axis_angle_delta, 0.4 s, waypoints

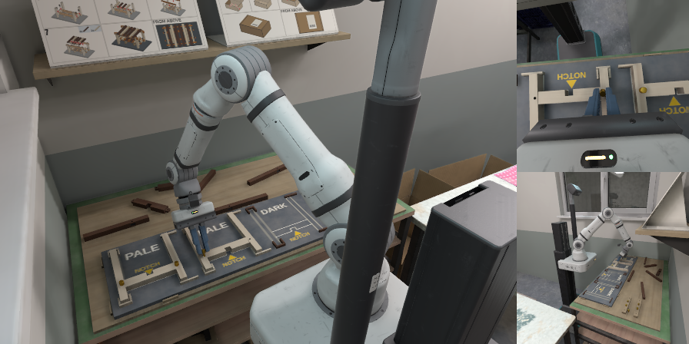R 412 208 60, -50 3 -87, 6 100 0, 11. Base. Camera -311 446 751, 74 -43 -51, -51 -86 -1

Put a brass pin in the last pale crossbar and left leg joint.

position: -0.1 0.0 -0.9; rotation: -0.33 -0.94 -0.07 0.2; gripper: 0.0
base: 0.0 0.0 0.0
